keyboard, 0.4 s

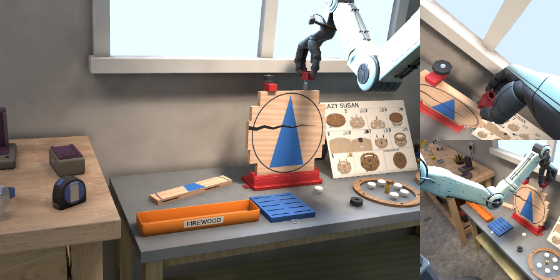R 362 236 1588, 4 99 -9, -37 10 93, 42, tips 20 25 148, 31 86 149, 8 86 149, -13 48 74. Base. Camera 638, 2 31 95, 100 -6 0

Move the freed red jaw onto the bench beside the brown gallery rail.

> d20 r16 s43 i6 j1 x15 ring 0 1 -3
